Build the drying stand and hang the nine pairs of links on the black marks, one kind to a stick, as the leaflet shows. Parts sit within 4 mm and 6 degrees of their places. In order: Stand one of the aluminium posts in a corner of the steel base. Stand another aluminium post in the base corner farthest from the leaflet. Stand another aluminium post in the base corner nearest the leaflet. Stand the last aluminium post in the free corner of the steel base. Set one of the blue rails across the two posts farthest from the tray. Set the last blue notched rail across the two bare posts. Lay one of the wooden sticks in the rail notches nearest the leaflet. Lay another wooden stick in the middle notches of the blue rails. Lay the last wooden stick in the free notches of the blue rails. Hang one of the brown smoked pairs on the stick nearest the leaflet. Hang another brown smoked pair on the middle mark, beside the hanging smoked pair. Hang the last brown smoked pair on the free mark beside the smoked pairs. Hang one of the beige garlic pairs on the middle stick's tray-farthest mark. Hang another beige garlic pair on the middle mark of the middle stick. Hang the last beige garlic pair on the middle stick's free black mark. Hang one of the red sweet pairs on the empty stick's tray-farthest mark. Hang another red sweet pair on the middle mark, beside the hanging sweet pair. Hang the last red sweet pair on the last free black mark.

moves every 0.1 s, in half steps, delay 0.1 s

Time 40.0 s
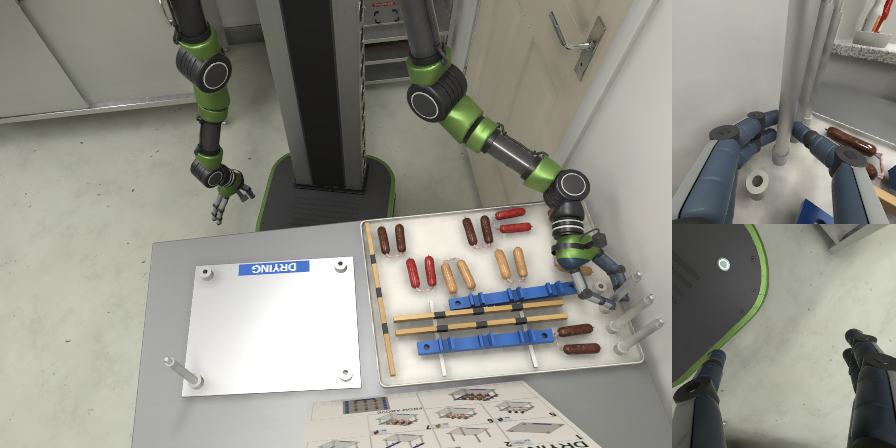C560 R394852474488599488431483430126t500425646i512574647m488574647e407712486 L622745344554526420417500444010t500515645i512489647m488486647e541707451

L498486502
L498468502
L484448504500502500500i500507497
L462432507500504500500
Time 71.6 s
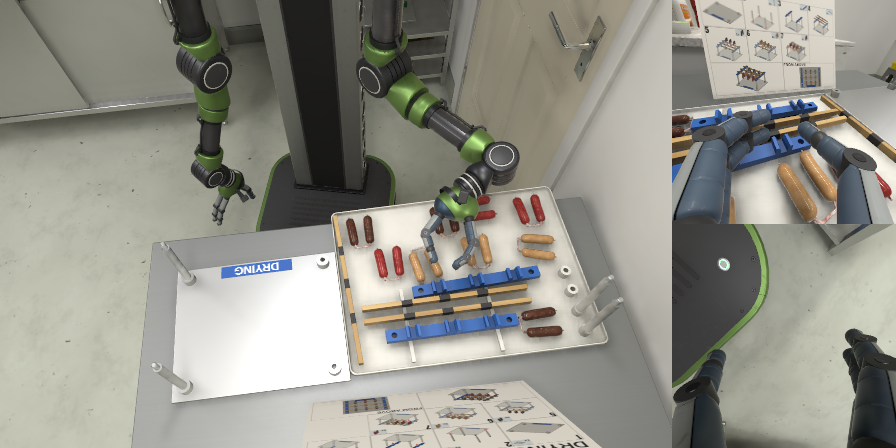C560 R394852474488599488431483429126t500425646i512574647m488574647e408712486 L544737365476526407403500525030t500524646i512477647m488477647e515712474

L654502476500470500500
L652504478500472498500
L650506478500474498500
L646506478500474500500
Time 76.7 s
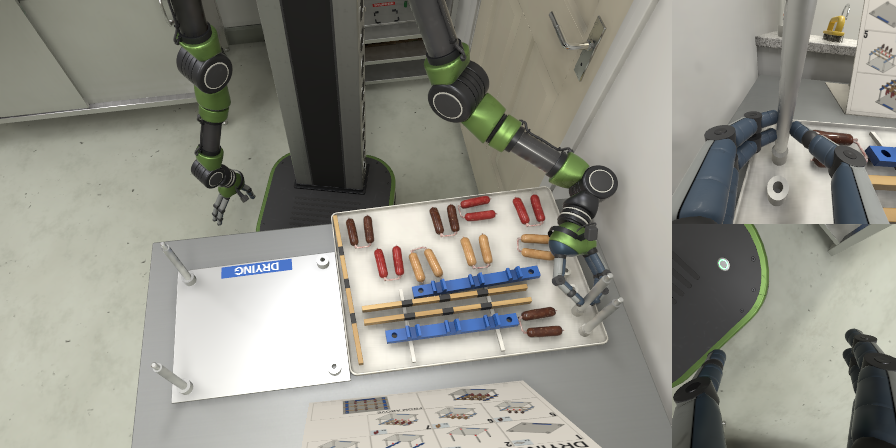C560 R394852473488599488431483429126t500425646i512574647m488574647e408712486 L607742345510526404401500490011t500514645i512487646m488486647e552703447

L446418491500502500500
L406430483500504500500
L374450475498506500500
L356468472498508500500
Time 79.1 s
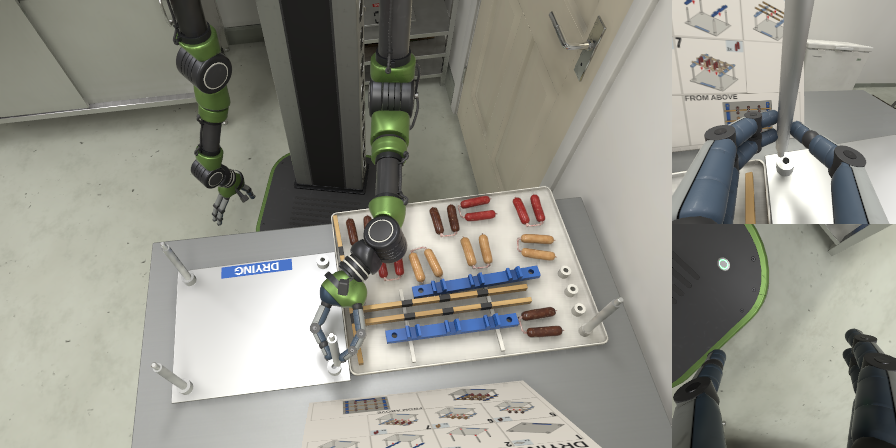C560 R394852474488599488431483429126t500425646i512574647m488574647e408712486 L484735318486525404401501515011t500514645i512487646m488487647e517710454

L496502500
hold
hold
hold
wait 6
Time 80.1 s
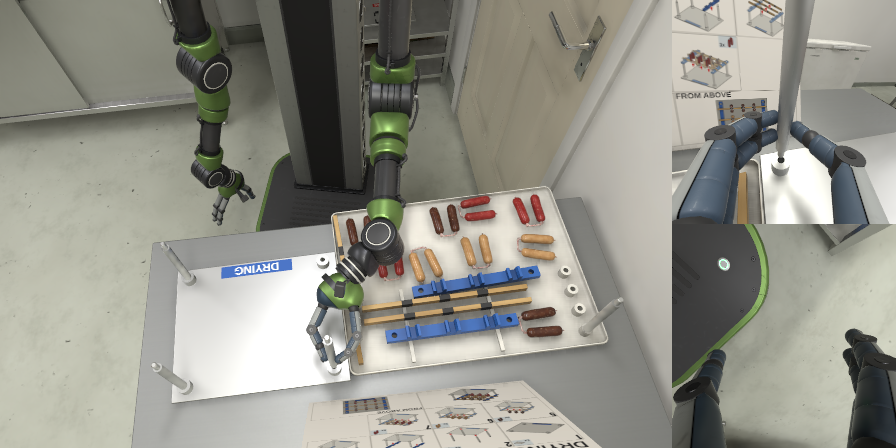C560 R394852474488599488431483429126t500425646i512574647m488574647e408712486 L482736317485525404401501516011t500514645i512487646m488487646e517710453

L500502502500500502500
L500506504
L500510504
L500508504500500502500
L500508502
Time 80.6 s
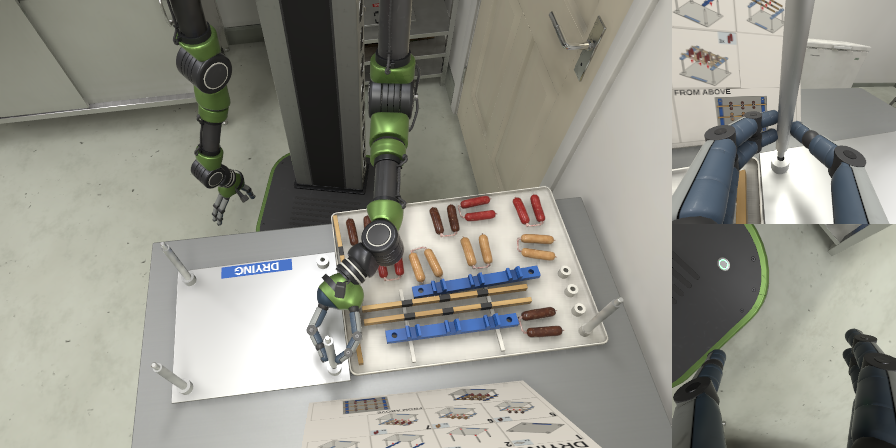C560 R394852474488599488431483429126t500425646i512574647m488574647e408712486 L482738317485525404401500516011t500514645i512487646m488487646e517710453

L500506502
L500506502
L500506502
L500506502
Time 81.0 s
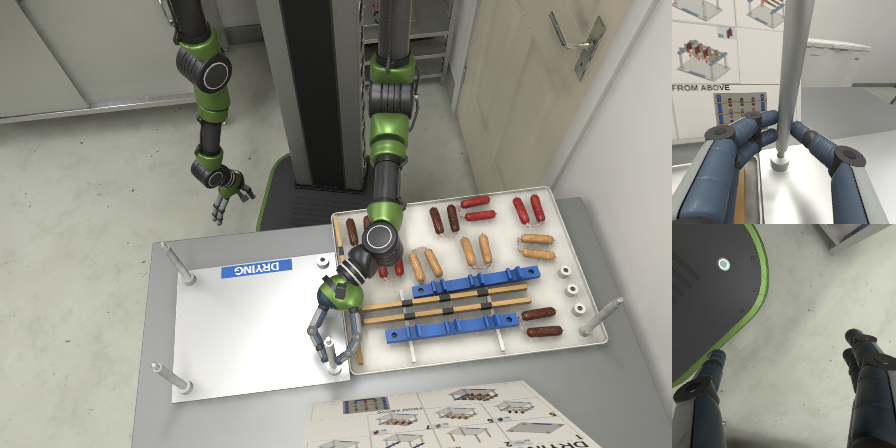C560 R394852474488599488431483429126t500425646i512574647m488574647e408712486 L482739318485526405401500516011t500514645i512487646m488487646e517710453

L500506502
L500508502
L500510502
L500512502
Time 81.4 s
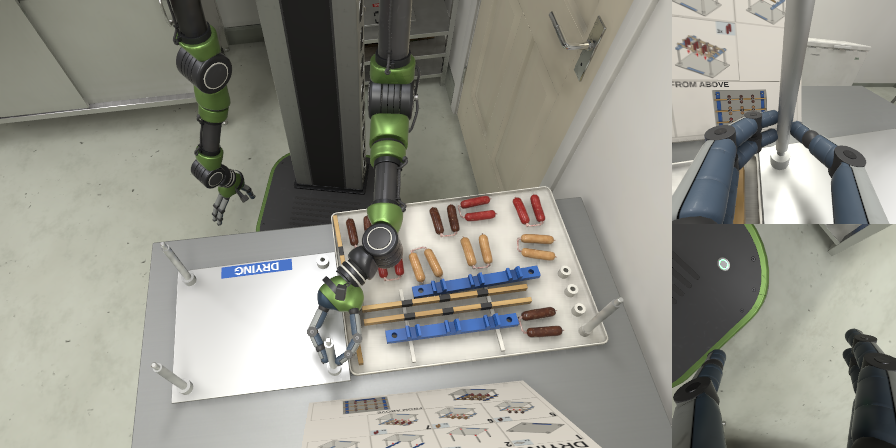C560 R394852474488599488431483429126t500425646i512574647m488574647e408712486 L482740318485525405401500516011t500514645i512487646m488487646e517710453

L500514502
L502512502
L502512502
hold
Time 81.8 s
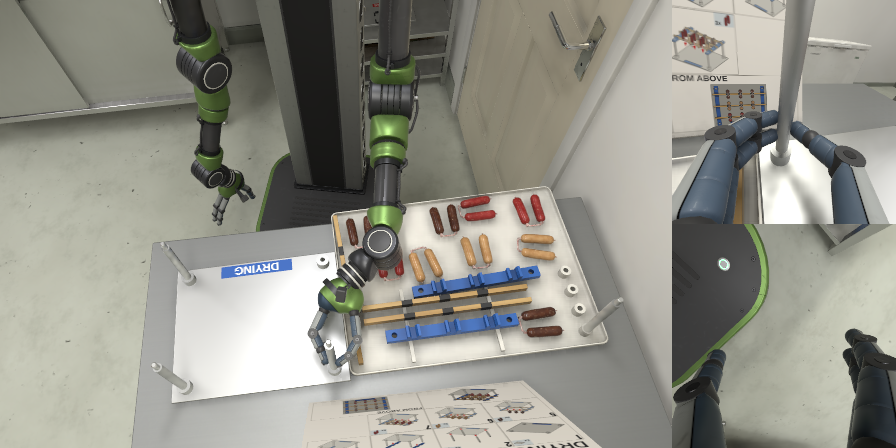C560 R394852474488599488431483429126t500425646i512574647m488574647e408712486 L482743318485525404401500516011t500514645i512487646m488487646e517710452

L500504502
L500498502
hold
hold
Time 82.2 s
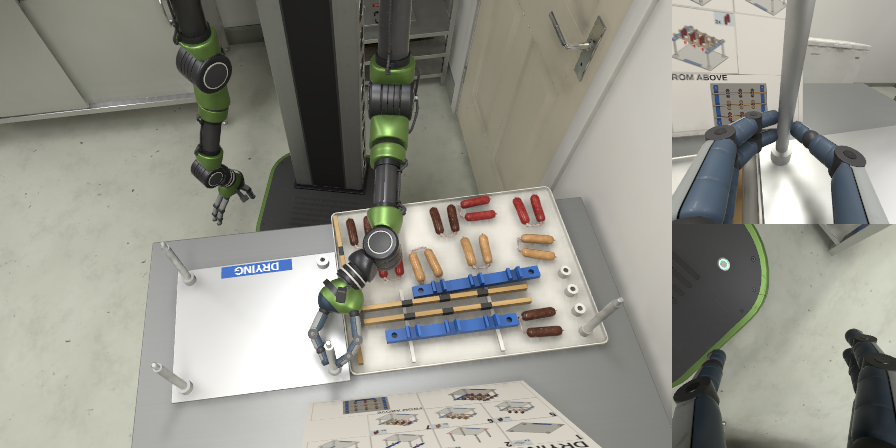C560 R394852474488599488431483429126t500425646i512574647m488574647e408712486 L482743317485525404401500516011t500514645i512487646m488487646e517710452

hold
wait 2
Lt500493498i500505498m500508497
Lt500499500i500501500m500501500
Lt500501500i500499500m500499500
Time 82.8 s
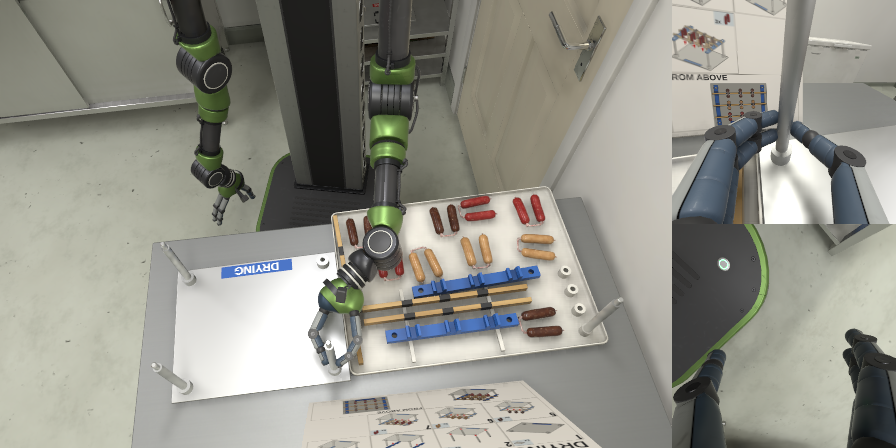C560 R394852474488599488431483429126t500425646i512574647m488574647e408712486 L482743317485525405401500516011t500515646i512487646m488487646e517710452

Lt500502500i500497500m500497500
Lt500503500i500496500m500497500
Lt500506500i500494500m500493500
Lt500507500i500493500m500493500
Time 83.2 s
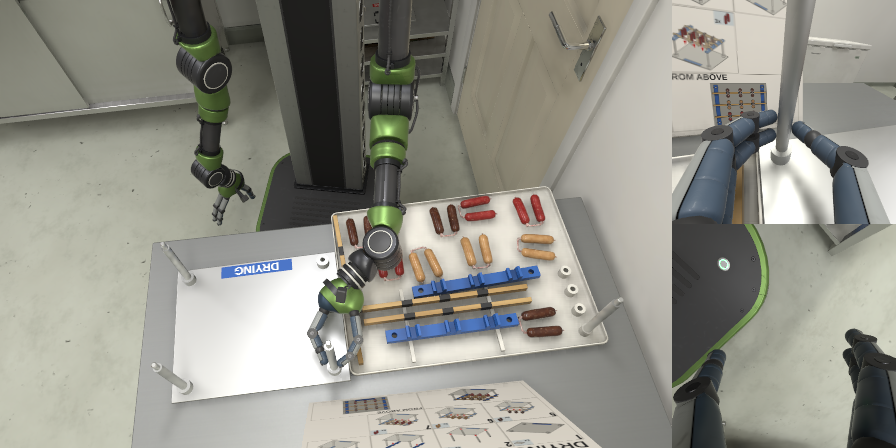C560 R394852474488599488431483429126t500425646i512574647m488574647e408712486 L482743318485526405401500516017t500518646i512483647m488484647e517710452

hold
hold
hold
L502496510m500499500
L504488530
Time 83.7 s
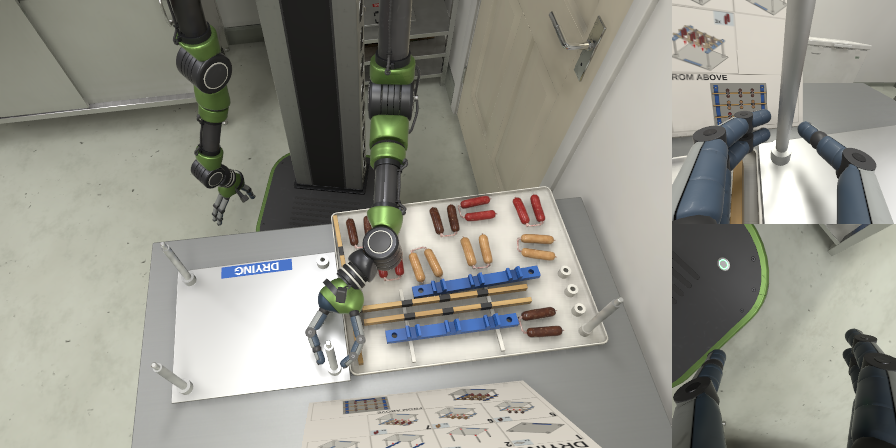C560 R394852474488599488431483429126t500425646i512574647m488574647e408712486 L482743317485525405401500516030t500524646i512477647m488478647e517710452

L519482554
L547476572500498500500
L581478577500496500500
L613482567500494500500
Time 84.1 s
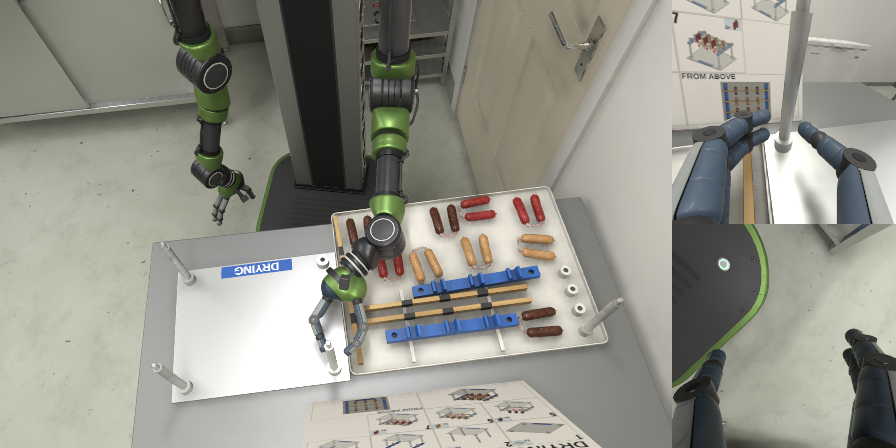C560 R394852474488599488431483429126t500425646i512574647m488574647e408712486 L484742323485526405401500516030t500524646i512477647m488477647e518711460

L637488553500492500500
L650494540500490500500
L654498532500490500500
L656500528498488500500
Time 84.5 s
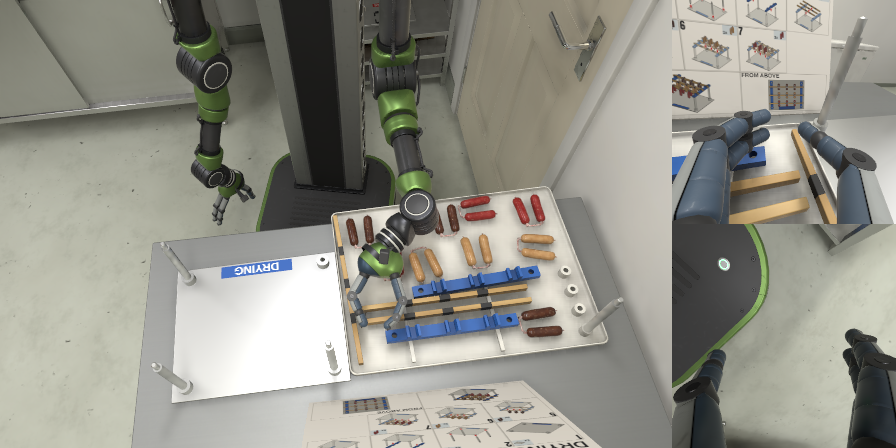C560 R394852474488599488431483429126t500425646i512574647m488574647e408712486 L507739335489526404401500512030t500524646i512477647m488477647e519712471

L658500524498488500500
L658502520500488498500
L660502518500488498500
L660504516500488500500
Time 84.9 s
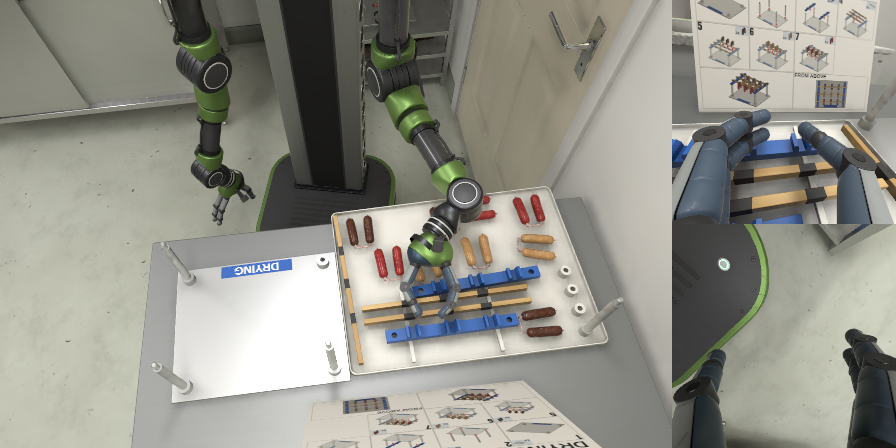C560 R394852474488599488431483429126t500425646i512574647m488574647e408712486 L534739339494526404400500506030t500524646i512477647m488477647e519712470

L660504516500486500500
L660504514500486500500
L658504512500488498500
L658504510500488500500
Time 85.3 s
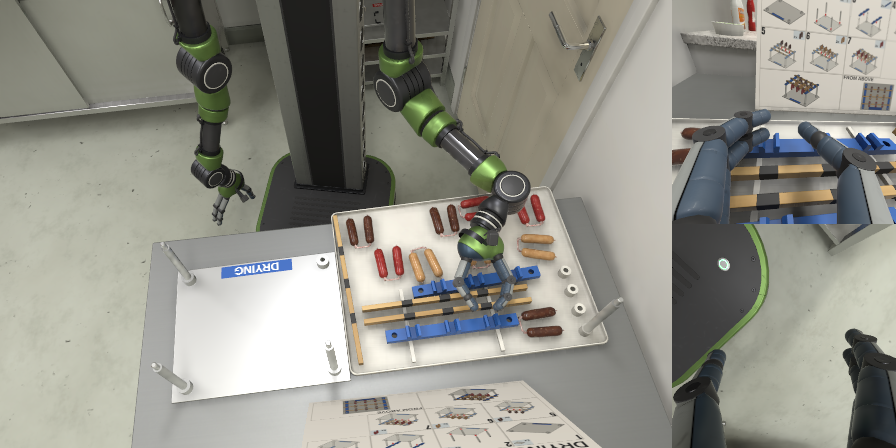C560 R394852474488599488431483429126t500425646i512574647m488574647e408712486 L561740342501526403400500499030t500524646i512477647m488477647e525711463

L654504510502490500500
L644504510502490500500
L628502509
L608502509500494500500
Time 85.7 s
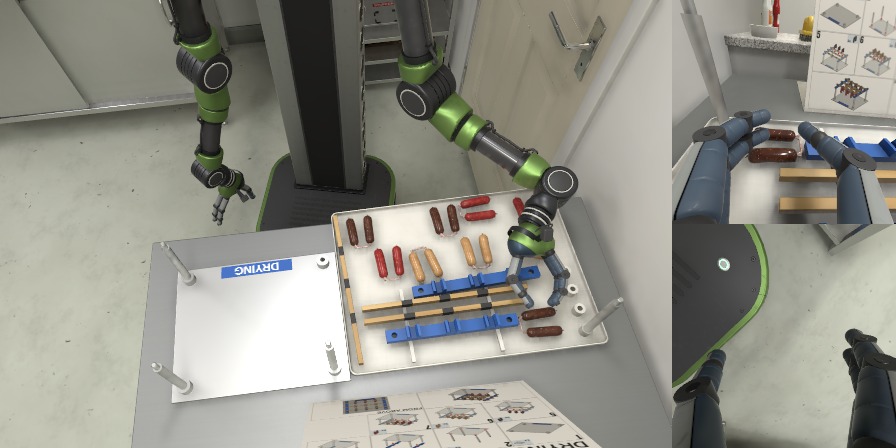C560 R394852474488599488431483429126t500425646i512574647m488574647e408712486 L588741344507526404400500493030t500524646i512477647m488477647e538709454

L586500507
L564500505500496500500
L544500504
L522498502502498498500
